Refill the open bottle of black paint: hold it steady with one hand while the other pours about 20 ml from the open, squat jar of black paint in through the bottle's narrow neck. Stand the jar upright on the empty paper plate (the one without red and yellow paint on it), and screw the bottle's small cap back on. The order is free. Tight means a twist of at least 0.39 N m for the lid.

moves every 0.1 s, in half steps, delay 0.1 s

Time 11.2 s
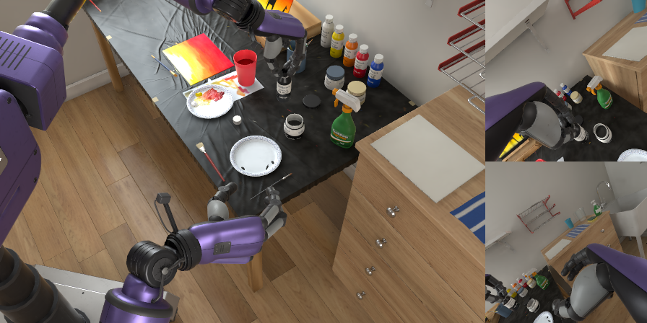C553 R492764423518541590597508477073t526532718i541631720m511631719r483570615l463568604e390788270 L520771542502600502410502457012t526439718i542404720m511399719r482425598l461426589e382692596

R526530594495476493500e540466545 L452494408496538504500
R524532592495476493500e541460548 L450494409496538504500
R521534587494478495500e542456549 L449494408496538504500
R518530578494480495500e539456549 L449494408496538504500
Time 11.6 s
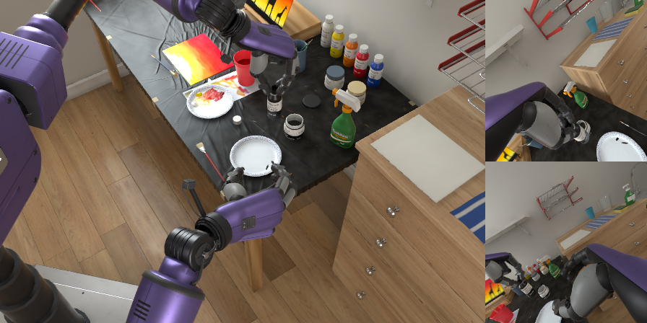C553 R496772444499543590600503499073t526532718i541631720m511631719r483570615l463568604e400779278 L511769521502600502401502484012t526439718i542404720m511399719r482425598l461426589e380697598

R516526566496484496500e533460547 L450494406496538504500
R514520550497490494500e525466541 L453494406494538503500
R507512534497494494500e516480533 L456494409494536503500
R504506522497498497500e510490525 L460494413496532502500
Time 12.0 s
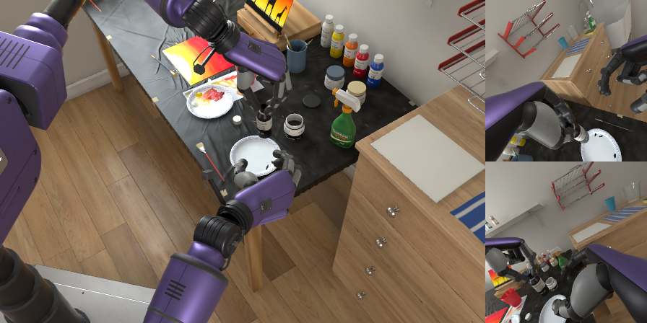C553 R499778457487546588599501514073t526532718i541631720m511631719r483570615l463568604e408768287 L502769501500600502401500512012t526439718i542404720m511399719r482425598l461426589e381693597

R501504511499502499500e506496517 L470494416496528502500
Re500500508 L481494420494526500500
L490496431493520502500
L494496441493514499500
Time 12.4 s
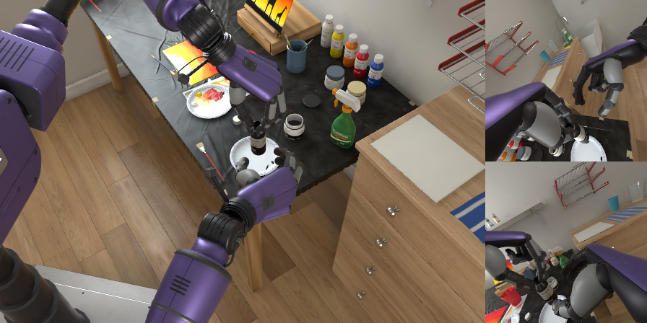C553 R500779459487547588599500515073t526532718i541631720m511631719r483570615l463568604e409767290 L497768483500600503405499532012t526439718i542404720m511399719r482425598l461426589e387680591

L500498452493510499500
L502498462493508499500
L500498473494506497500
L498498485496504499500
